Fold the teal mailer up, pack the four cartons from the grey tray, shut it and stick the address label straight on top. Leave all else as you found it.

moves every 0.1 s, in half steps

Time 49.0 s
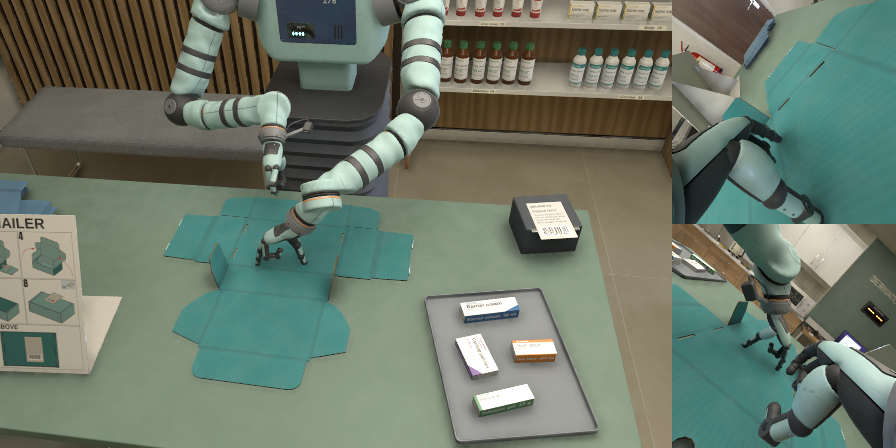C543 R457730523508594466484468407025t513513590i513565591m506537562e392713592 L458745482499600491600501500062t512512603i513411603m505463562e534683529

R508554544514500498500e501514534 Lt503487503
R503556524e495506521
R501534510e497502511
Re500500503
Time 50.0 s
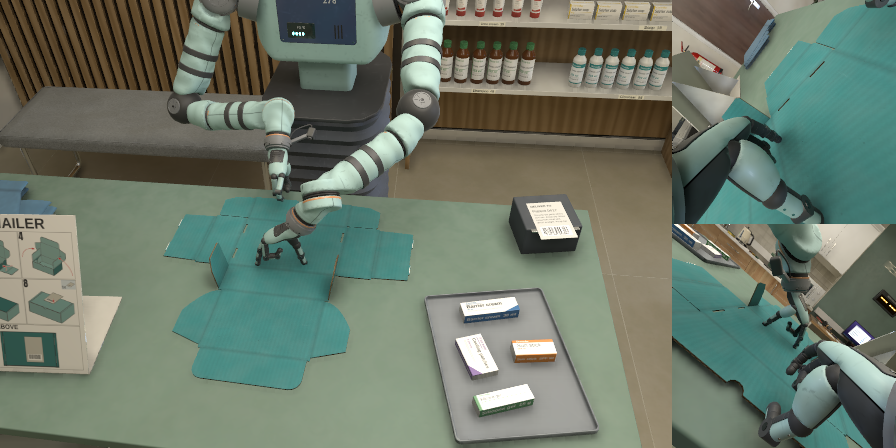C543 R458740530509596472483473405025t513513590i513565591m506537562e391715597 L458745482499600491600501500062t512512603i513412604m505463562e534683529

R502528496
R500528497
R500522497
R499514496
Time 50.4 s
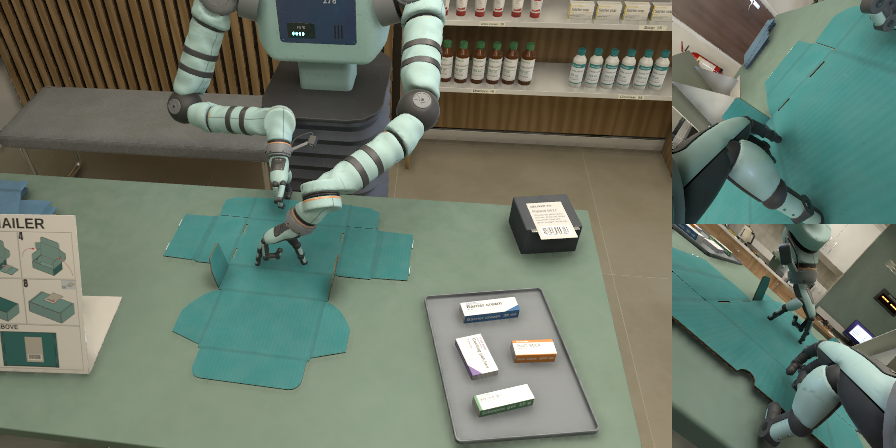C543 R459746530509596472483473405025t513513590i513565591m506537562e391716598 L458745482499600491600501500062t512512603i513412604m505463562e534683529

R499506493501500499500
R496504487
R497504481 Li503514504
R497504481
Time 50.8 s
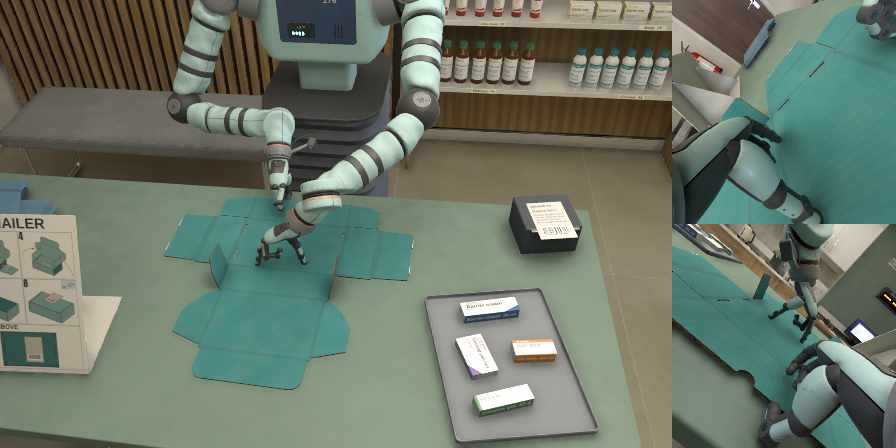C543 R458747529509596473483474405026t513512590i513565591m506537562e391715597 L458745482499600491600501500062t512512603i512412604m505463562e534683529

R496504484e498494489 Lt504487503
R496504484 Lt505487503i504514503
hold
Rt500503499
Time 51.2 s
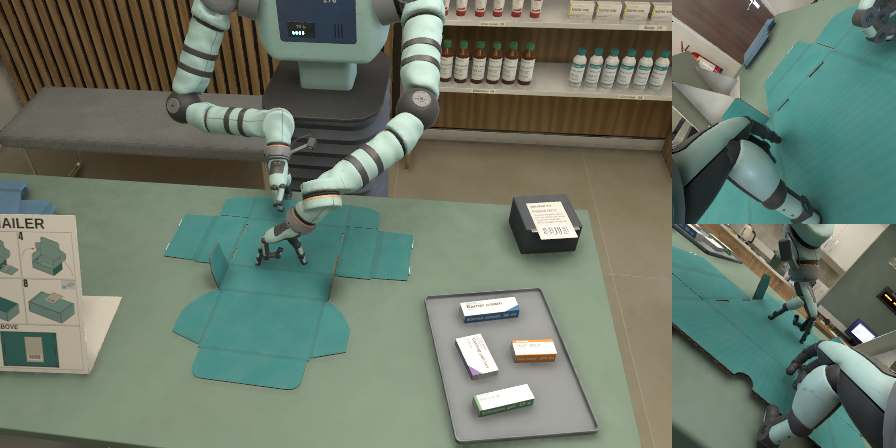C543 R458746528509596473484475405028t513510591i513565591m506537562e391714595 L458745482499600491600501500061t511511603i512412604m505463562e534683529

R496506487t500504499 Lt506487503
hold
Rt500505499 Li505514504
Lt507488503
Rt500506499
hold
Lt507488503i505514503
Rt501507499
hold
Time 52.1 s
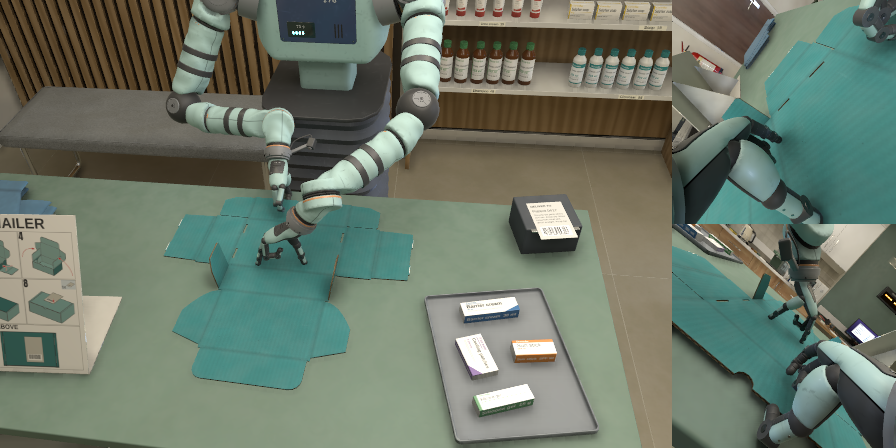C543 R458746528509596473484475405027t514511591i513565591m506537562e391714595 L458745482499600491600501500061t512511603i513412604m505463562e534683529

Lt508488503
Rt500508498
hold
hold
hold
Rt500507498
Rt500508498
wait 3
Lt507489502
hold
hold
R496498484499502501500 Lt507490502
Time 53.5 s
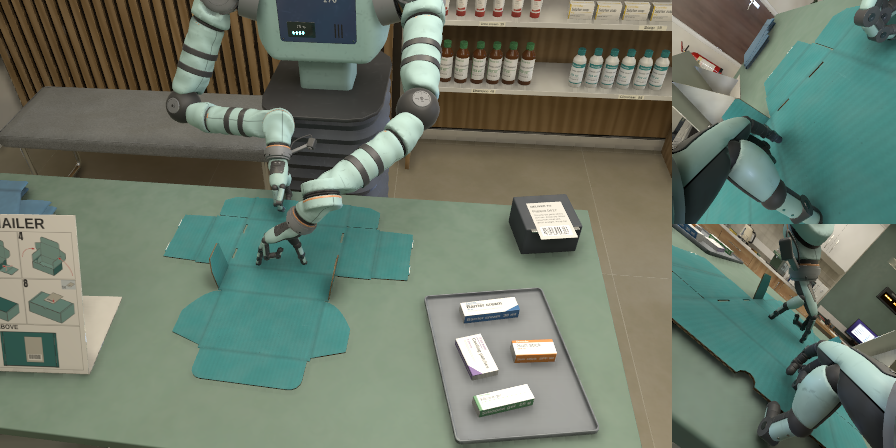C543 R458747529509596473484474405025t514513590i513565591m506537562e391714596 L458745482499600491600501500060t512510603i513412604m505463562e534683529

R495488483496502501500
R497478481493502501500 Lt506491502
R495472480489500502500
R497466476484500504500
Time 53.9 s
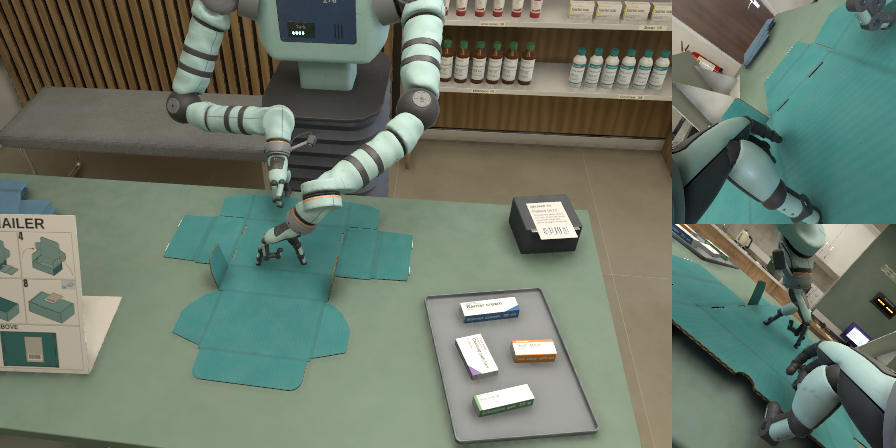C543 R458742528508594468484470406025t514513590i513565591m506537562e391715596 L458745482499600491600501500060t512510603i513412604m505463562e534683529

R496462472481502503500t501506499e496494484
R493462466481502503500
R492466459481502503500
R492470453483500502500
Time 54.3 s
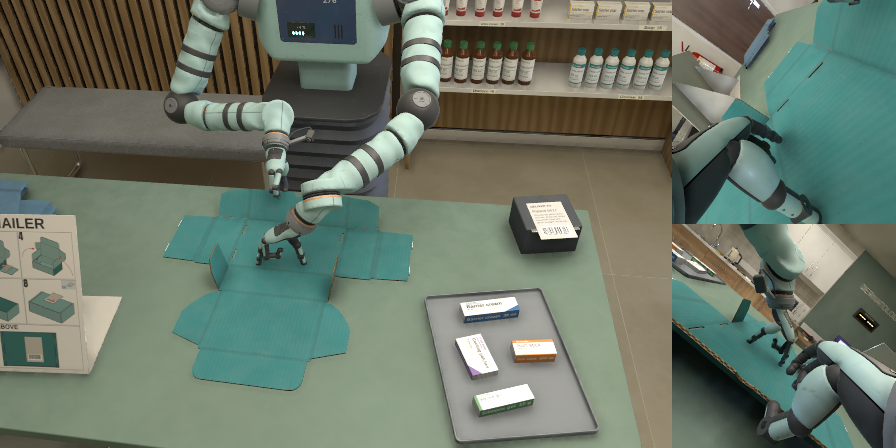C543 R457733523506589456484457411024t515514590i513565591m506537562e390713593 L458745482499600491600501500060t511510603i513413604m505463562e534683529

R491476449484500504500
R489482447489502502500t500504500e497484470 Lt506491502
R491486449e497482467
R491494451t500503500e498482469
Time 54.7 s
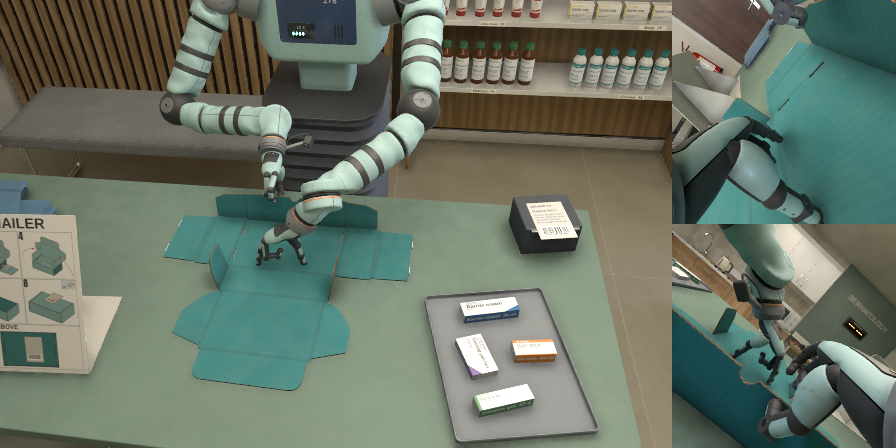C543 R455730513505586449485450415023t514515590i513565591m506537562e389710587 L458745482499600491600501500060t513510603i514413604m505463562e534683529

R491502451t500502500 Li503513503
R492508456503500500500 Li502513503
R493516463510500499500t499501500 Lt504491502
R493520469513500496500t499501501
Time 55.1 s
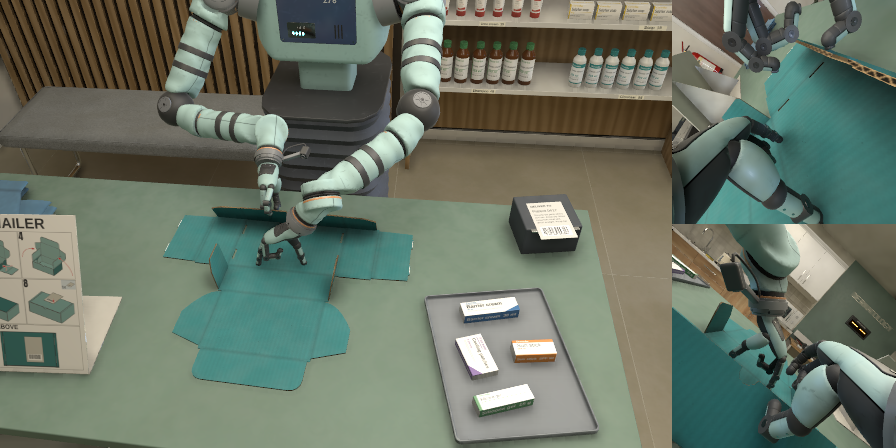C543 R454732504505588452484453413023t514515590i513565591m506537562e390707582 L458745482499600491600501500060t512510603i514413604m505463562e534683529

R494520476513500496500
R495516483510500499500t499499501
R498512489507500499500 Lt505492502
R497508494t499498501 Li502513503
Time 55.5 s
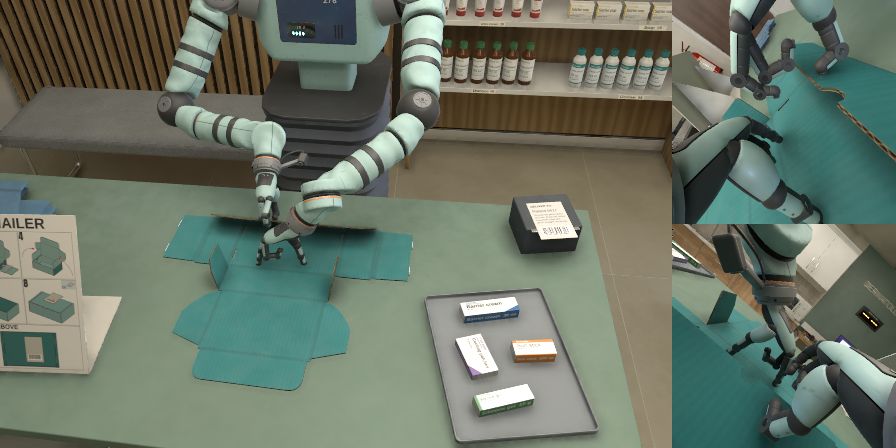C543 R453735501506591459484460410022t514516590i513565591m506537562e391706579 L458745482499600491600501500060t512510603i514413604m505463562e534683529

Rt499497502
hold
Rt498496502
Rt498495502
Lt505492502i502513503
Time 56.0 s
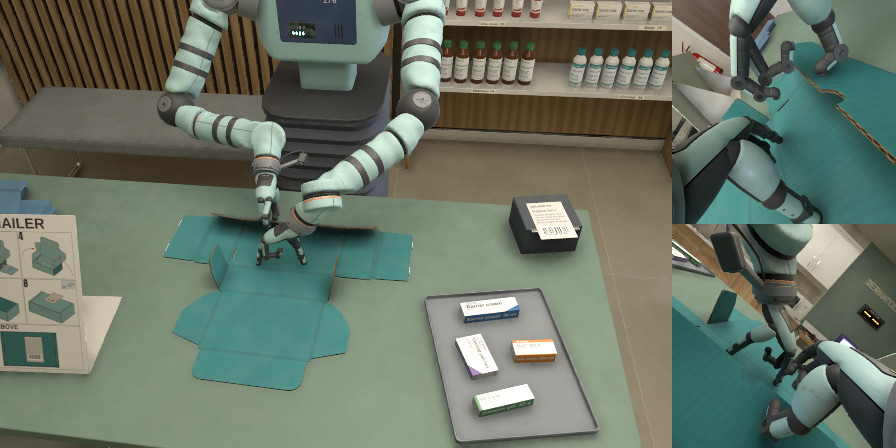C543 R453735501507591459483461410023t514516590i513565591m506537562e391706579 L458745482499600491600501500060t512511603i513413604m505463562e534683529

Rt498494502
R497506497t498494502
Rt498493501 Lt505492501
Rt498493501 Lt505493501
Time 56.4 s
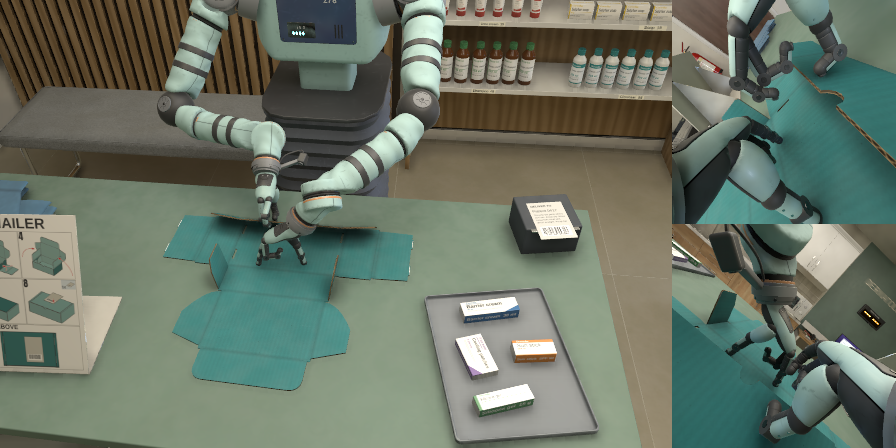C543 R453735500507591459483461410023t513515591i513565591m506537562e391706579 L458745482499600491600501500060t512510603i513413604m505463562e534683529

Rt498492501
hold
Lt505494501
Lt505495501
Rt500499500 Lt505495500
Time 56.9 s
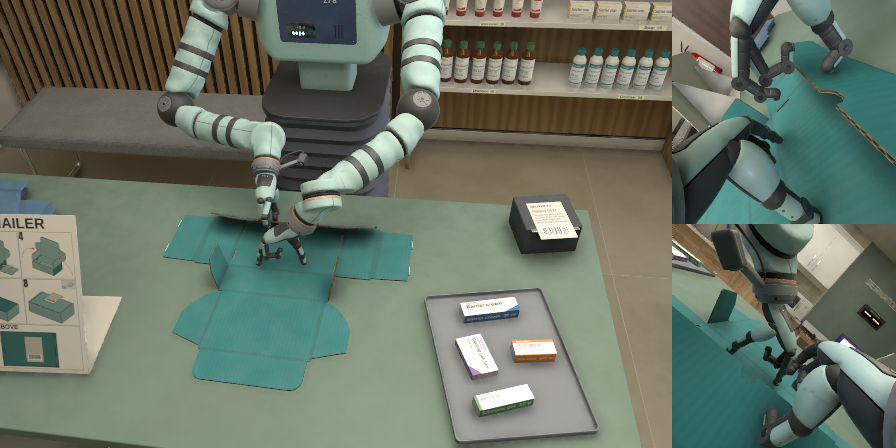C543 R453735501506591459483461409030t512509592i513565591m506537562e391706579 L458745482499600491600501500060t512511603i513413604m505463562e534683529

Rt501500499 Lt505496500
Rt501501499
Rt502502499
Rt503502499
Rt504503499 Lt505495501
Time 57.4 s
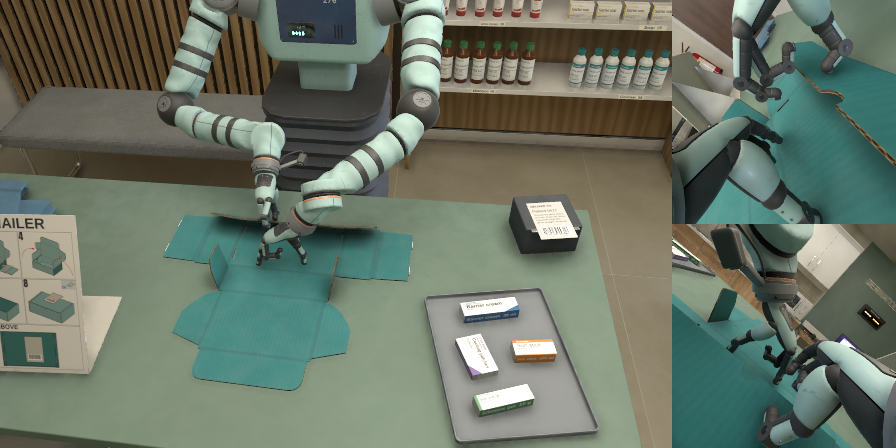C543 R453736501506591459484461409029t513510591i513565591m506537562e391706579 L458745482499600491600501500061t512511602i513413604m505463562e534683529

hold
R500500494500500500500t503502499
Rt503502499 Lt505494501
hold
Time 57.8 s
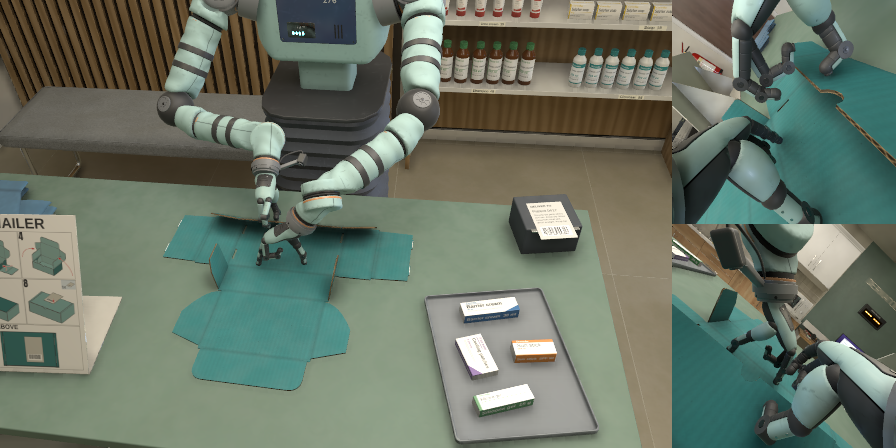C543 R453736501507591460484461409026t517513590i513565591m506537562e391706579 L458745482499600491600501500061t512511602i513413604m505463562e534683529

hold
hold
hold
R502484514489500502500t499497501i499504500 Lt505493502
R503466533481498503500t498491506i499509506e486506521
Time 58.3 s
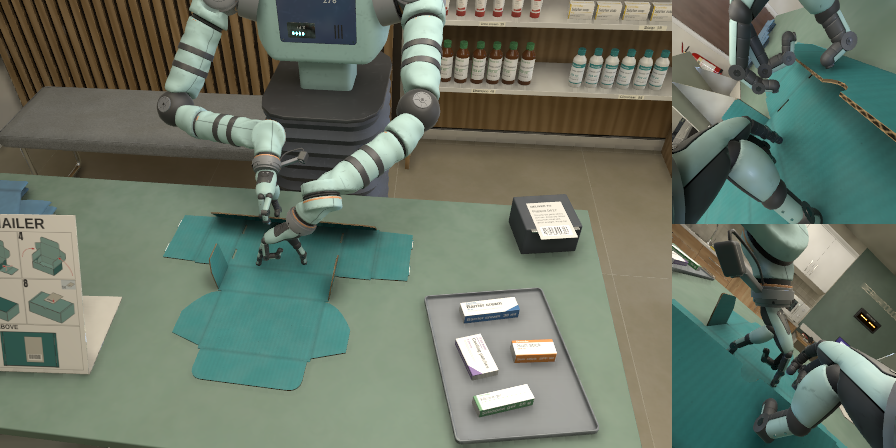C543 R454733503506589455485456411027t518512590i513567592m506537562e390707581 L458745482499600491600501500061t512512602i513413605m505463562e534683529

R498460548486496505500t496484512i499514513e478504526
R492462559493494504500t497482512i500514513e472502531
R486464567496490504500t497482505i501514505e462496538
R470464568495490507500t499490502e449486545
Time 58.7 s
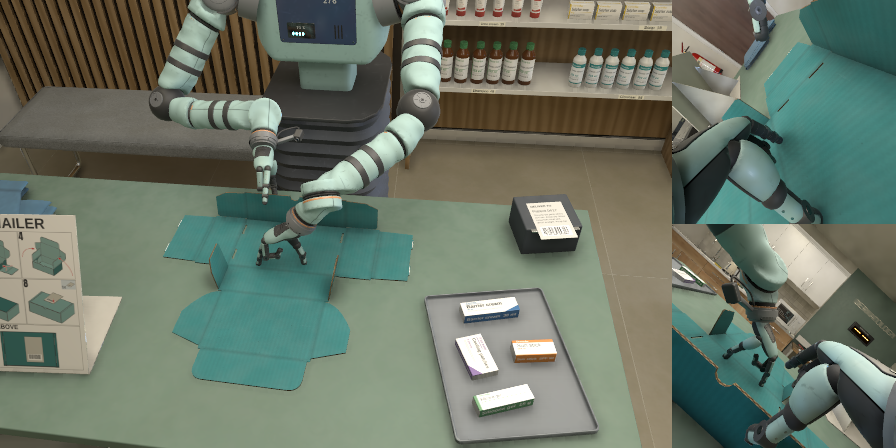C543 R451725516506587450491451413058t515491602i512587605m506537562e384707587 L458745482499600491600501500061t512511602i513413605m505463562e534683529

R431474558487490509500t499496501e420462558
R398490545475492512500t499500501e395436572
R391510530471492510500e408430574
R405528514474494510500t499501500e437442564
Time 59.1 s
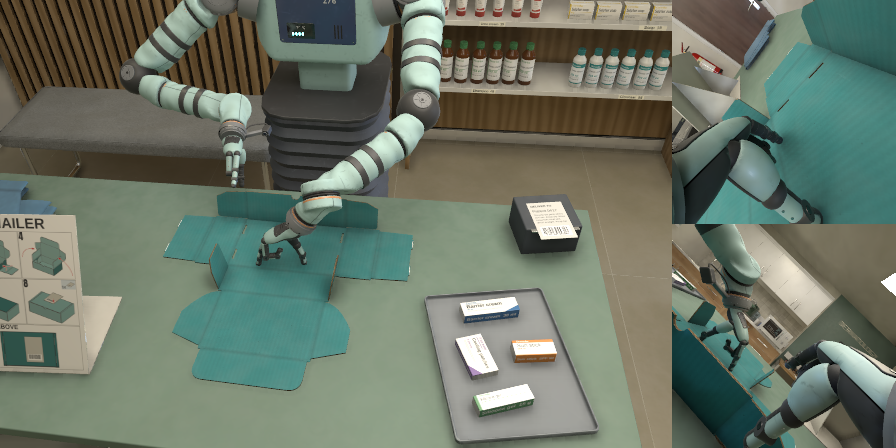C543 R430724524503577436501436423059t513489603i513585605m506537562e365695601 L458745482499600491600501500061t512511602i513414605m505463562e534683529

R441552495486496505500e476476533
R476564474497494503500e501502499 Li501513502
R491538451507482502500e496482466
R494500435513470502500e481444444
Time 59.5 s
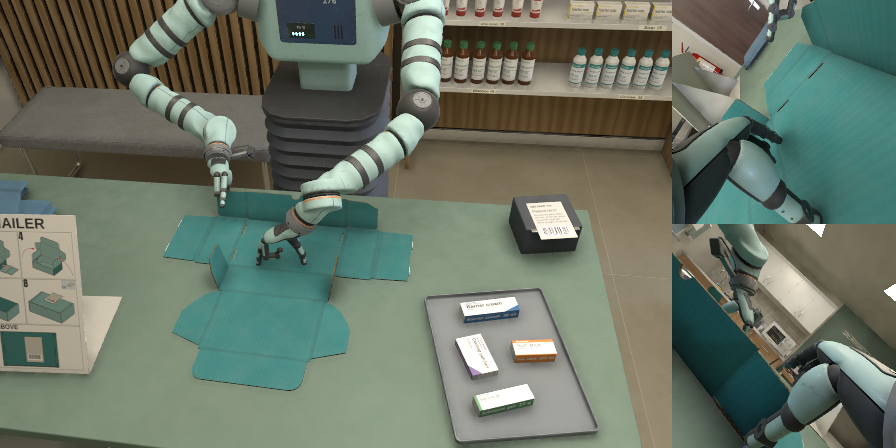C543 R425734519506576435508435425059t513490603i513585605m506537562e361691602 L458745482499600491600501500061t511511602i513413604m505463562e534683529

R505486435518458505500e479424433
R519486444521450508500e486420429 Lt505493501
R532486452522446512500
R543488458519444515500 Li502513503
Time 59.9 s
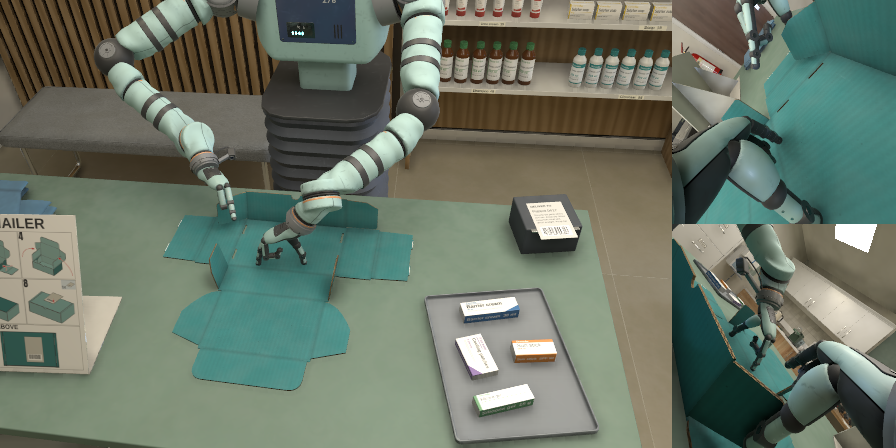C543 R430732506522586453543449426061t513488602i513586605m506537562e359675587 L458745482499600491600501499061t512511602i513413604m505463562e534683529

R552488468509444513500 Lt505494501
R559488478502442509500t500502501
R563490491497440506500t500503501
R566494504496440504500
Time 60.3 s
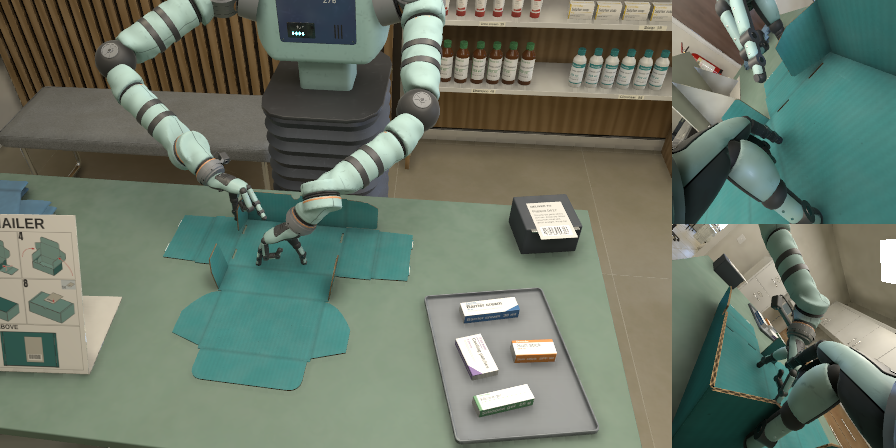C543 R443731503534588466574453452060t513488603i513586605m506537562e364671575 L458745482499600491600501499061t512511602i513413604m505463562e534683529

R564502517494440503500
R561506528493442501500
R552508539493444501500t500503500
R542508540496450501500
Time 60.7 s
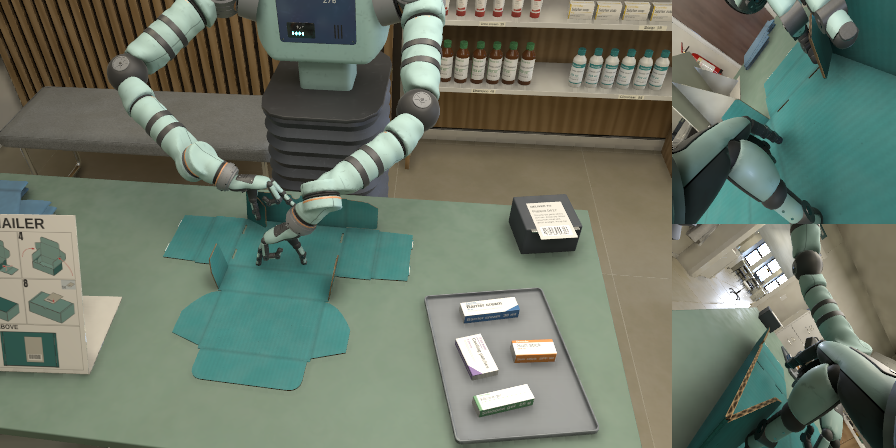C543 R456732511544587478588453491058t512490603i513586605m506537562e371677570 L458745482499600491600501499061t512511602i513413604m505463562e534683529

R523504525497470500500
hold
R501500501t501502500
Rt502503501
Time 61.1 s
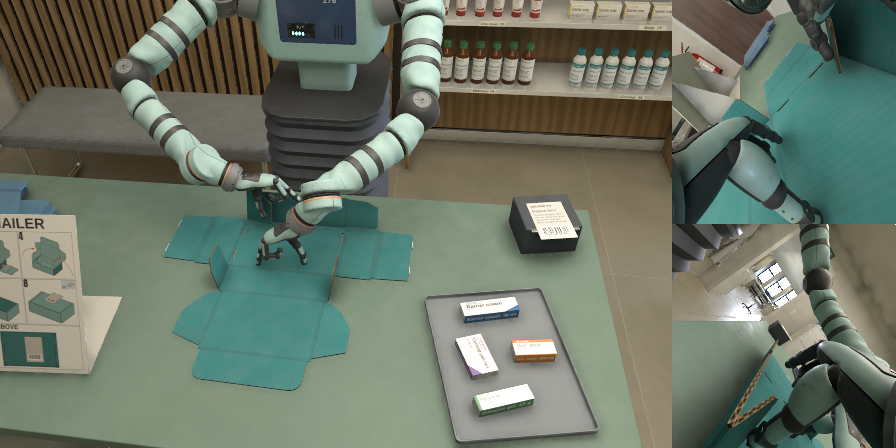C543 R458733513546587481588453499057t512492603i513586605m506537562e373678568 L458745482499600491600501499061t512511602i513413604m505463562e534683529

hold
R491492490503510500500t501505502i500495500
R474480472506530500500t501510497i500489493
R462460462507546499500t500515489i500489491
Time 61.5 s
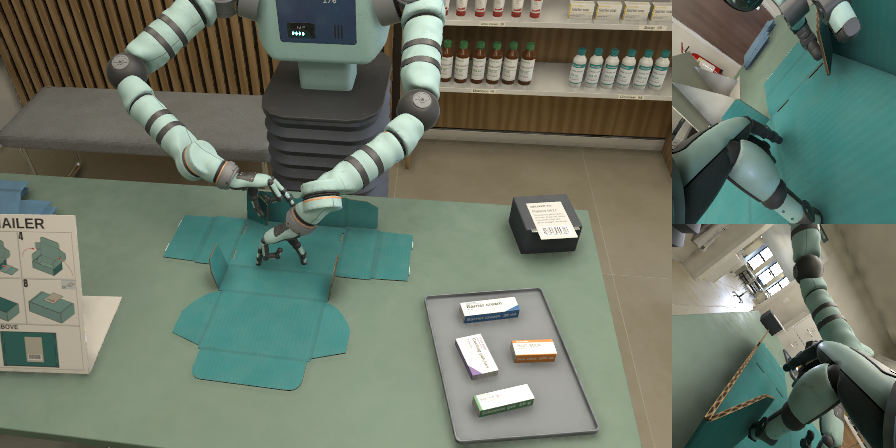C543 R454730509543587477587453484044t513500603i513576605m506537562e371676569 L458745482499600491600501499061t512511602i513413604m505463562e534683529

R458432463506548497500t500513487i500492488 Lt505493501
R443428471503536503500t500509490i500493490
R414456484498516513500t500500499i500498499
R393492493496498520500t500508499i501490498m500500498
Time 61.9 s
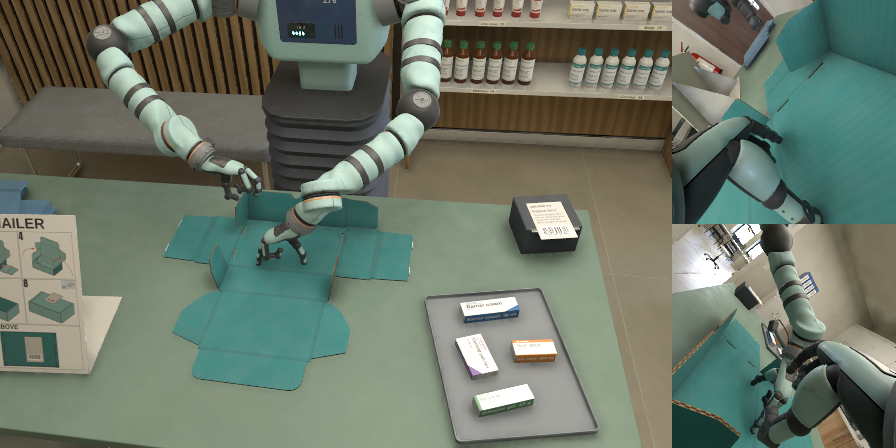C543 R438718504532590469584458466031t513510593i513569594m506537562e362660573 L458745482499600491600501499060t512511602i513413604m505463562e534682529

R381518495495488524500t500501498i500498498m499500500
R377532496495484527500
R377536496493484528500t500500498i500500498
R384542498493484525500i500500499
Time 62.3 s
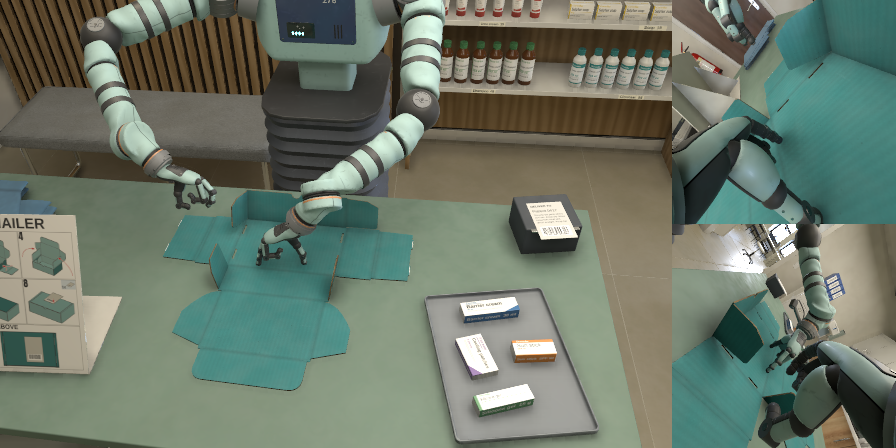C543 R414724503519593468593472476026t513512591i513566592m505537562e358659580 L458745482499600491600501499060t512511602i513413604m505463562e534683529

R402552497495488521500t500501500
R432562497498492515500
R467566500500496508500
R492554500
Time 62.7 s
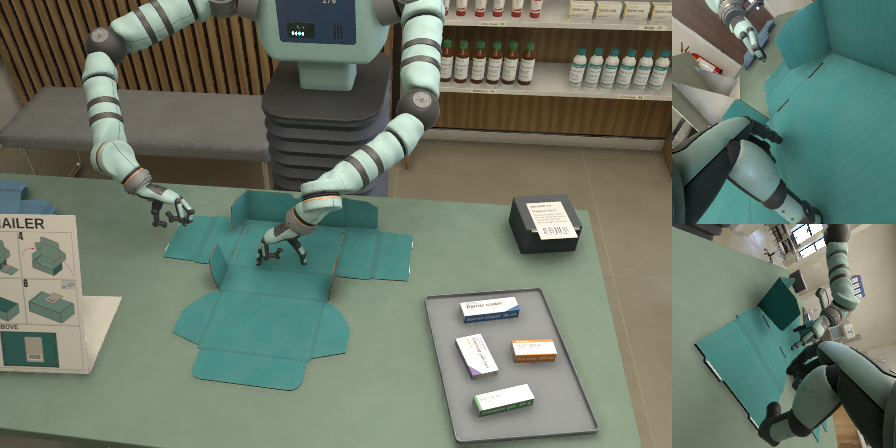C543 R399737503512593466597482483025t513513590i513565591m505537562e359665581 L458745482499600491600501499060t512511602i513413604m505463562e534683529

R499528499
Lt504493502
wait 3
Lt505492502
R501498499
hold
